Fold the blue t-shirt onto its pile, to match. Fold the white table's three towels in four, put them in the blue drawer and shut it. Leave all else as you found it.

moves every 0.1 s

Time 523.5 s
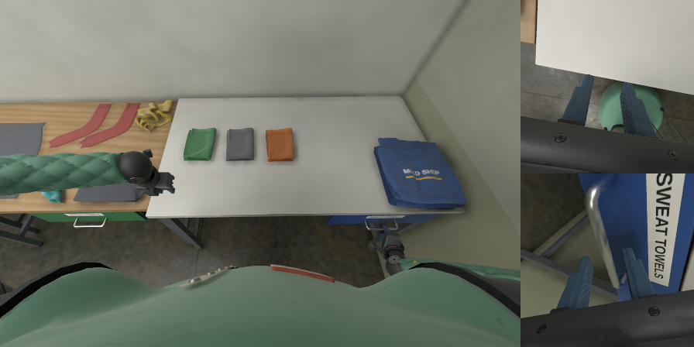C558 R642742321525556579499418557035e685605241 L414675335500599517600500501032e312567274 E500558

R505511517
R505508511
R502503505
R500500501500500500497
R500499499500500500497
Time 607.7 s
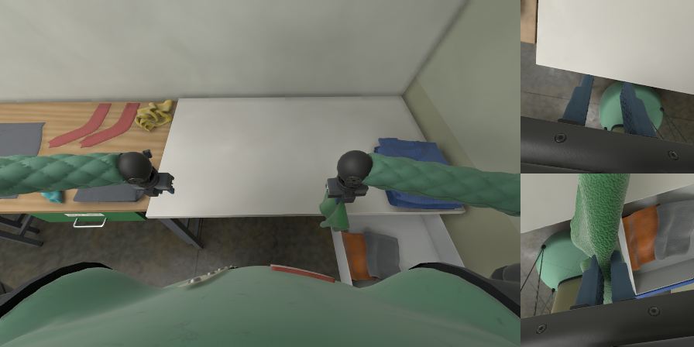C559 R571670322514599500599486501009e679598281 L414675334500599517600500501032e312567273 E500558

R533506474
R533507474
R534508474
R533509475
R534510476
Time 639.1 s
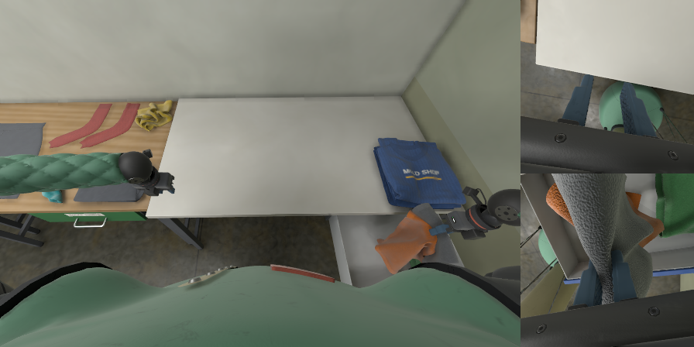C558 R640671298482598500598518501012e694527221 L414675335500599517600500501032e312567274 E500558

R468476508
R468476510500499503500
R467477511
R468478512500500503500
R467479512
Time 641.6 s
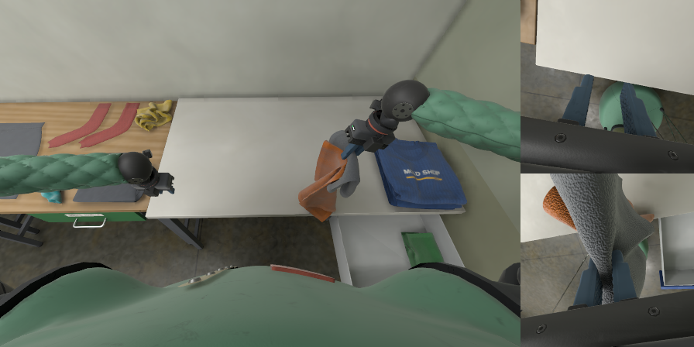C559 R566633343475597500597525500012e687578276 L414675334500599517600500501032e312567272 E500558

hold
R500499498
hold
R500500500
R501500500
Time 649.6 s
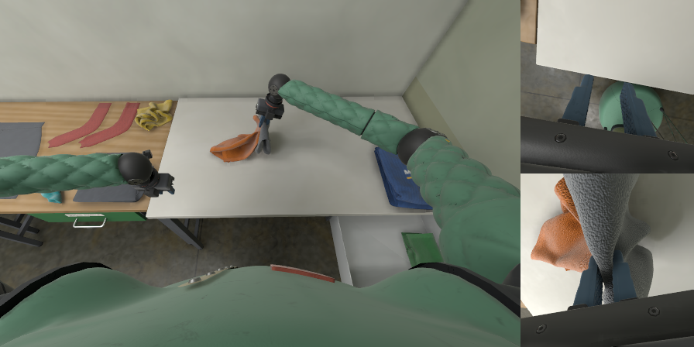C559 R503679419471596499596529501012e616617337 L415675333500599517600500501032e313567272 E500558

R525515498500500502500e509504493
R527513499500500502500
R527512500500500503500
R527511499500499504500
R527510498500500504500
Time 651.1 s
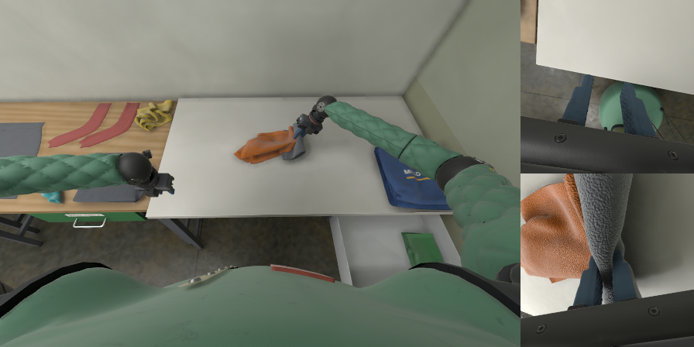C559 R544699420454589499589546501012e639623317 L414675333500599517600500501032e312567272 E500558

R527512499500500506500
R526511499501500506500
R527510499501500505500
R527508499500500505500e501502497
R529506500500500505500
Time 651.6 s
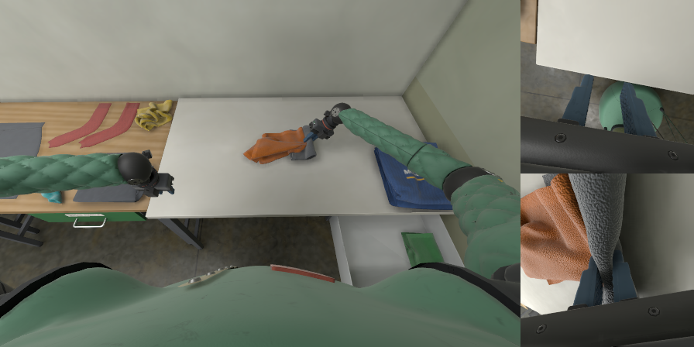C559 R558706420446584499584554501012e643625311 L414675333500599517600500501032e312567272 E500558

R529506499500500504500
R523505498500500503500
R517502499
R510500499
R504499499
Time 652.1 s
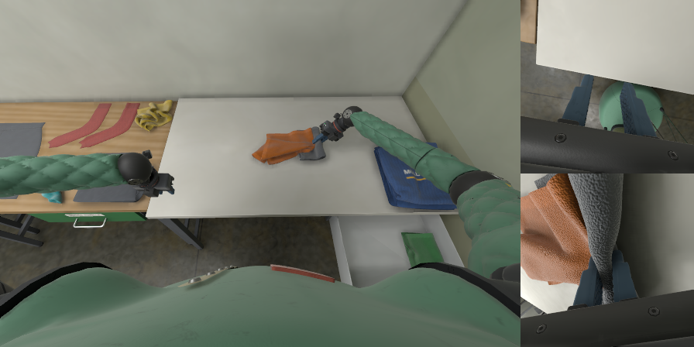C559 R568708420443582499582557501012e645625308 L414675333500599517600500501032e312567272 E500558

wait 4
R501498499
hold
hold
hold
L506499507500503500500
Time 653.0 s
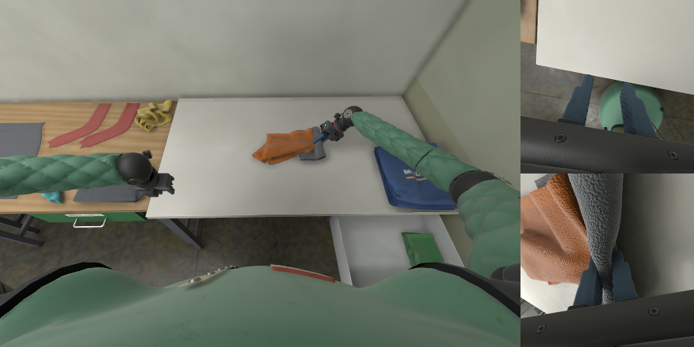C559 R569708420443582499582557501012e646625308 L414675333500599517600500500032e312567272 E500558

L512499517499507500500
L520499528499511501500
L524499535499514501503
L527500538499515501500
R501498499 L527501538498515501500e525504549
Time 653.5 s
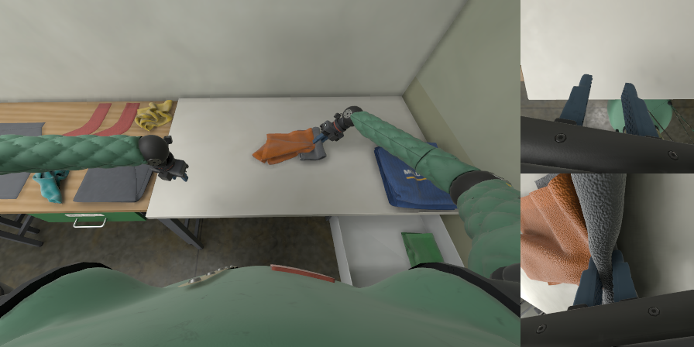C559 R569708420443582499582557500012e645625308 L425676350502599514598501478035e319570288 E500558

L529501537498516501500e527502550
L529501536499516500500e528502546
L529502535499516500500
L529502535499516501500
L530503536499516501500
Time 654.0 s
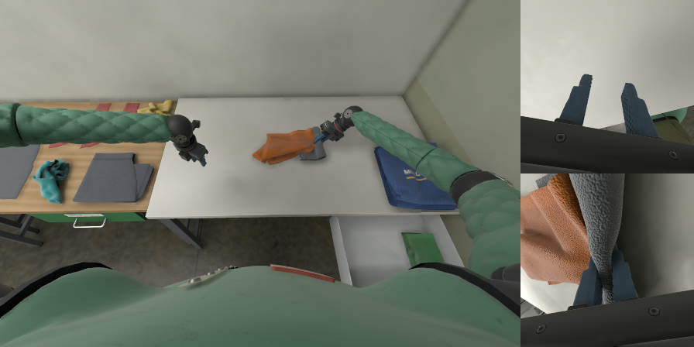C559 R569708420443582499582557501012e646625307 L440678370505599510587501451035e332571310 E500558

L530503535499516501503e534503541
L530504534499516500500e536502540
L531503534499516500500
L531504533499515501500
L532504533499514501500
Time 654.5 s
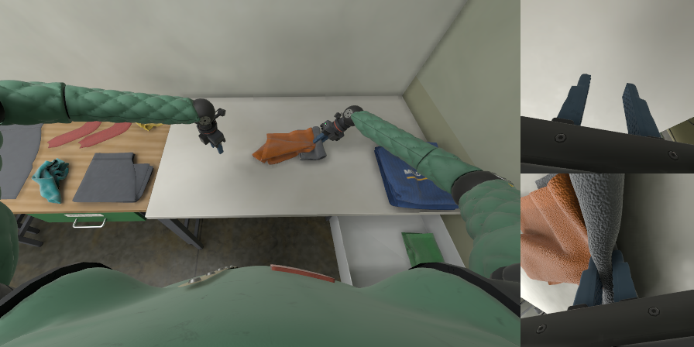C559 R568708419443582499582557501012e646625307 L456680388506600506569500428038e348572328 E500558

L532506533499514502500
L531507532500513502500e544507532
L532508531500513501500e545507530
L533508531500513501500
L533510529500513501500
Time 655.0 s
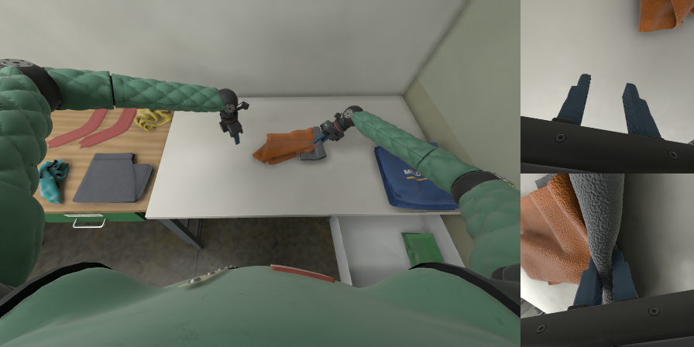C559 R568708419443582499582557501012e645625306 L472685405504600503550500413038e369575343 E500558

L533511529500513501500
L532511529500513501500
L533511528500513501503e552514520
L533513526501513501500e553515518
L534514527501513501500e556518516
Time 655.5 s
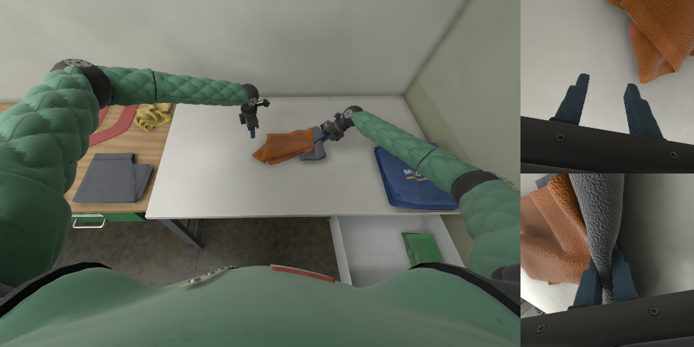C559 R568708419443582499582557500012e645624306 L490692421503600501528500404041e392580354 E500558

L533514526500512501500e557520513
L534514526500513501500
L534515525500513502500
L533515523500512502500
L526511518501510501500
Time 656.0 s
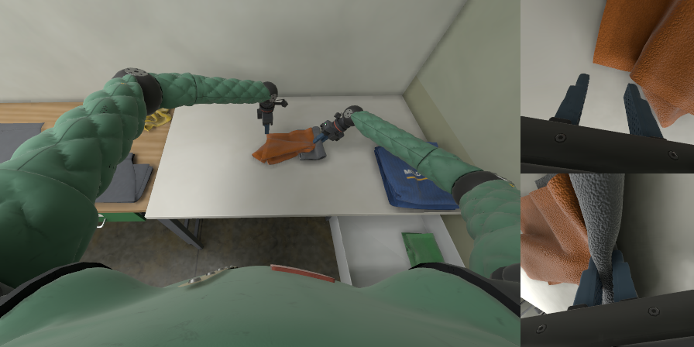C559 R568708419443582499582557500012e645624306 L508701434500600499506499400041e419589358 E500558

L518508512501507500500
L509504506
L502499501
hold
hold
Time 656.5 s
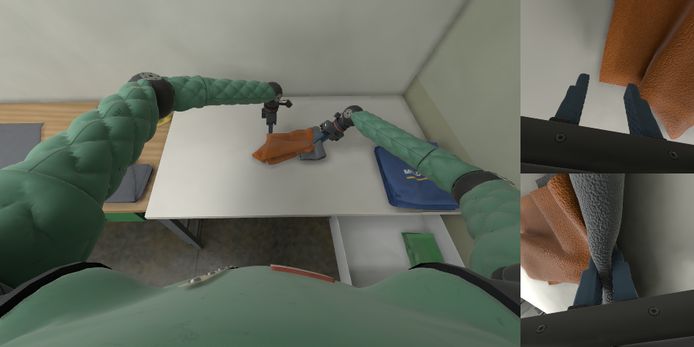C559 R567708419443582499582557501012e645624306 L511702437500600500501500400041e426591358 E500558

hold
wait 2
L499498499
hold
hold
L499501499
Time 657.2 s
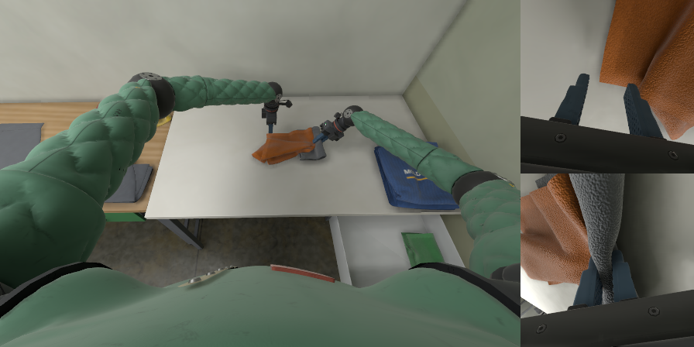C559 R567708419443582499582557501012e645624306 L511702437500600500501500400041e426591358 E500558

L499505499499501500497
L499510498498501500500
L499513498498500500496e525515496
L499515497498500500500
L499513498498500500500
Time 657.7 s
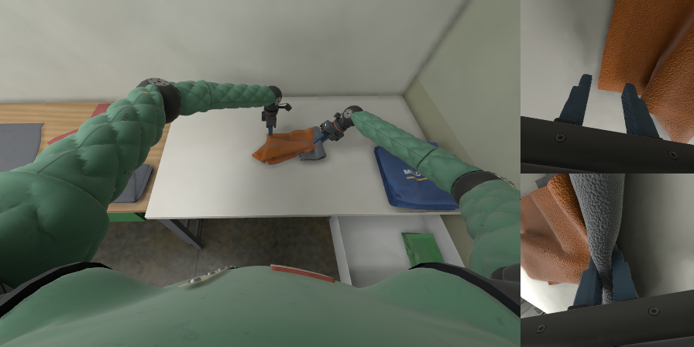C559 R567708419443582499582557501012e645624306 L511709437500600497500497400036e431595357 E500558

L498510497498500500500
L498506498
L498503498
L499500499500500500500
hold
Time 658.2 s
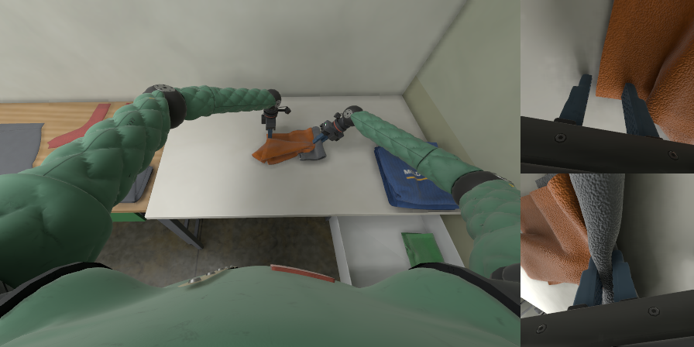C559 R567708419443582499582557501012e645624306 L511713437500600495500495400036e433599356 E500558

hold
hold
L499499498
L499500498
L499501498
L499501499
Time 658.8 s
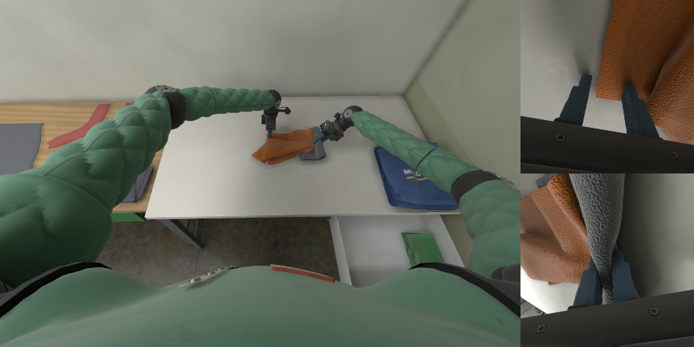C559 R567708419443582499582557501012e645624306 L511714437500600495500495400036e433599356 E500558

L499501499
hold
L499501498500500500497
L499501498500500500492
hold
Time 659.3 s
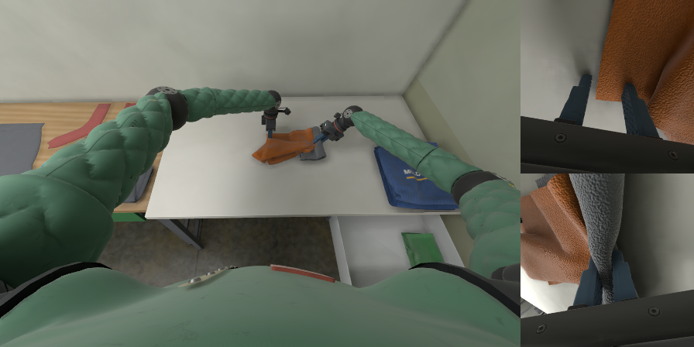C559 R567708419443582499582557501012e645625306 L511714437500600494500494400029e434600356 E500558

L499500497501500500494
L499500496
L499501495500500500490
L499501495500500500490
L499501495500500500497
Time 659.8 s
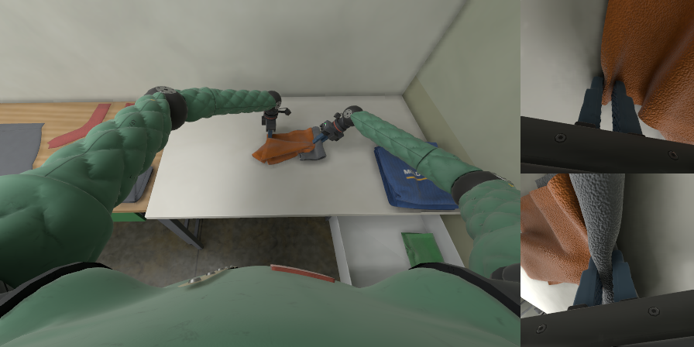C559 R567708419443582499582557501012e645625306 L511714436500600495500495400013e433600356 E500558

L499501495
L499501495500500500497
L499500495
L498501495
L498501495
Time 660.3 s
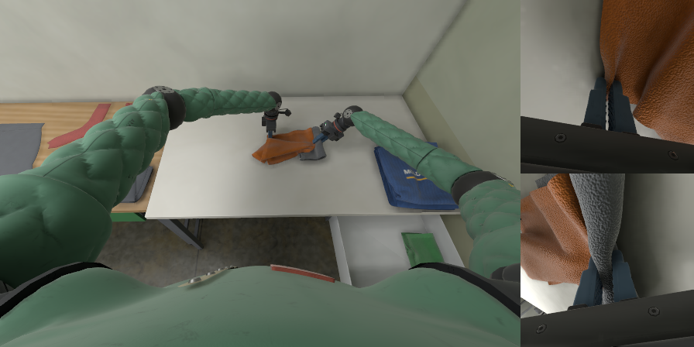C559 R567708419443582499582557501012e645625306 L511714434500600495500495400005e432599356 E500558

L498500495
hold
hold
L499501498
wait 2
R497497499500500500511
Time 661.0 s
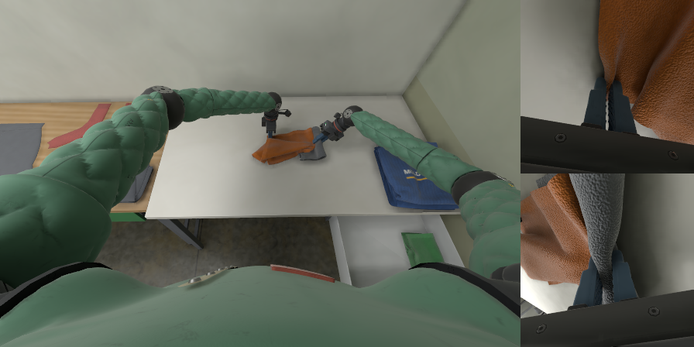C559 R567708419443582499582557500012e645625306 L511714434500600495500495400005e431599356 E500558

R496496499
R496496499
hold
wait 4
R498498499
hold
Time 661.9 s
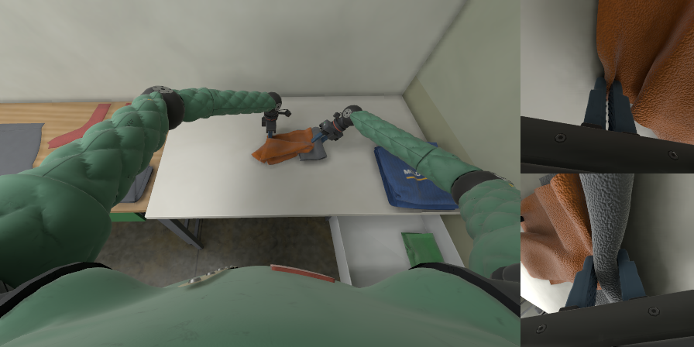C559 R566707419443582499582557500023e644624306 L511714434500600494500494400005e431599356 E500558

hold
hold
R499498499 L494497498501500500500
L488492498502500500500
L480486499503499500500
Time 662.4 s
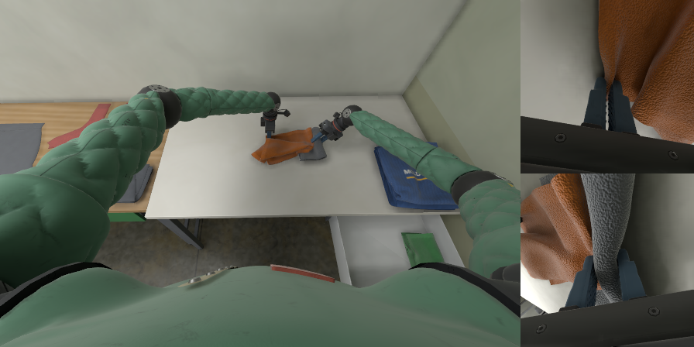C559 R566707419443582499582557500023e644624306 L509713433499600496500496400005e428598356 E500558

L475481500504499499500
L471482499503500499500
L470484499502500500500e482493500
L470486499e485494500
L470487499e484495498
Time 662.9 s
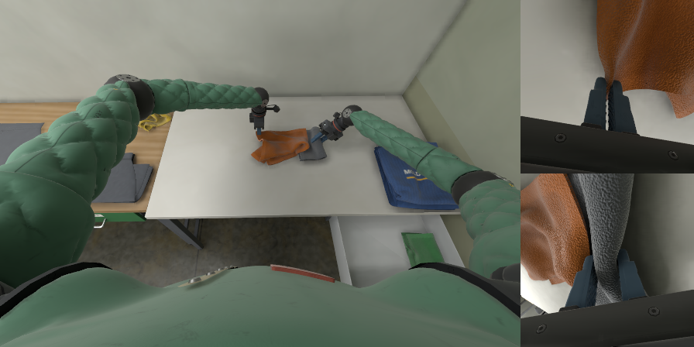C559 R566707419443582499582557501023e645624306 L496705433500600500501500400005e412591356 E500558

L469489499e484498497
L469490499e485499496
L467492499e485500496
L468493499e487500496
L468495498e487502495
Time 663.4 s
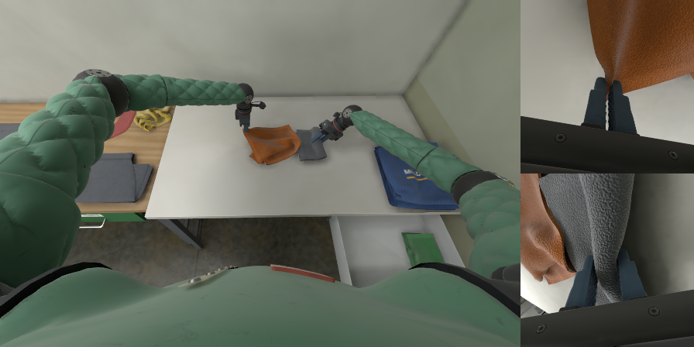C559 R566707419443582499582557500023e645624306 L479701433500600500501500400005e397587354 E500558

L468496498e488504495
L467497499e488503495
L467498499e489504495
L467499499e489503494
L467500498e489503494
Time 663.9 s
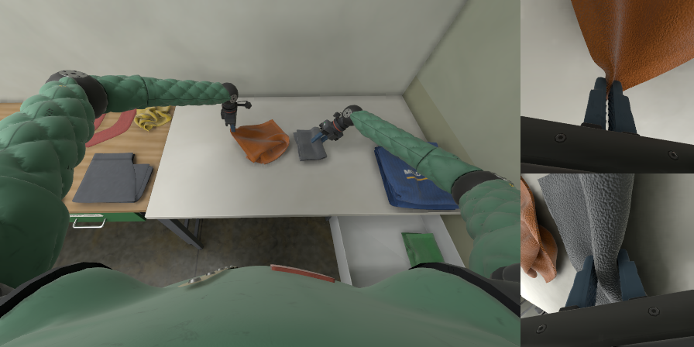C559 R567707419443582499582557500023e645624306 L463701433500600500501500400005e386585350 E500558

L466500498
L468500498
L467501498
L469503497
L468504497e493505494
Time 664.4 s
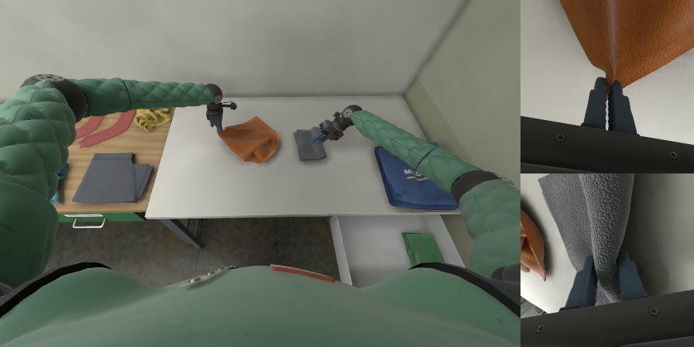C559 R567707419443582499582557500023e646624306 L446702432500600500501500400005e376584345 E500558

L469504497e495504496
L474504498
L482504498
L490501498
L496499498
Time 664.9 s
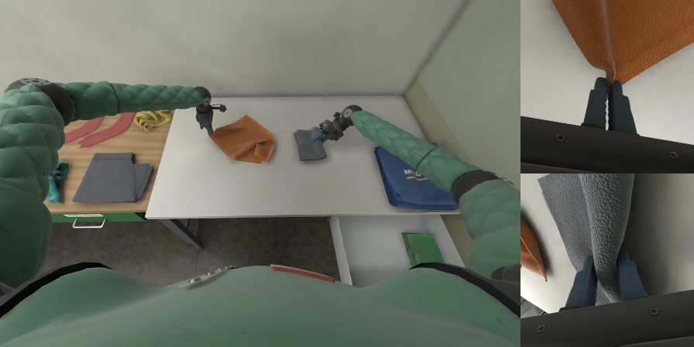C559 R567707419443582499582557500023e646624306 L435704432500600500501500400005e371584341 E500558

hold
hold
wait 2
R500500499500500500490
R501503499500500500490
R501502499500500500490
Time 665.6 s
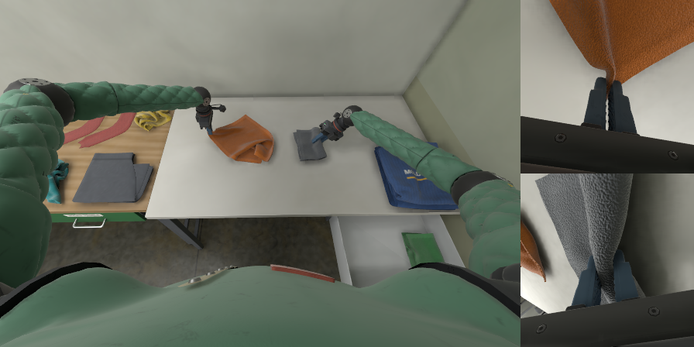C559 R567708419443582499582557500014e645625306 L435704431500600500501500400005e370584341 E500558

R500500499500500500493
R500498499500500500493
R500498499500500500495
R500498499500500500495
R499499499501500500495
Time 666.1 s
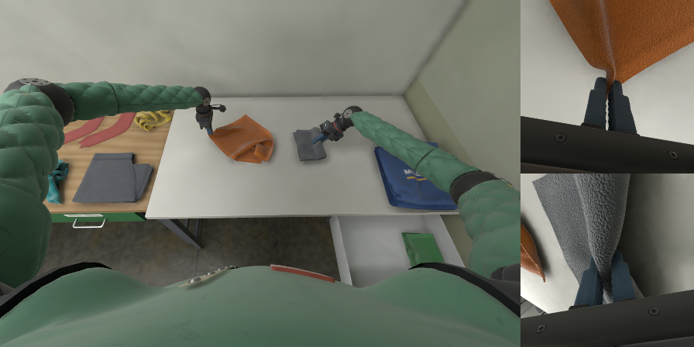C559 R568708419442582499582558500010e645625306 L435704431500600500501500400005e370584341 E500558

hold
hold
hold
hold
R496492498500500496500
R493484498500500492500
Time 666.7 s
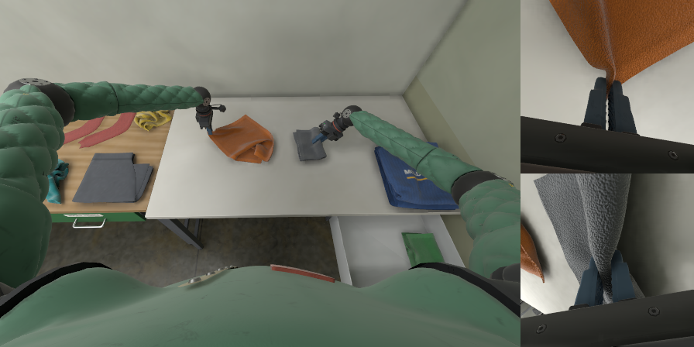C559 R566707419445584500584555501010e645624306 L435704431500600500501500400005e370584341 E500558

R490475498500500488500
R488468497500500484500
R490465495500500484500e498477522
R494463493500500485500
R498463489499500486500
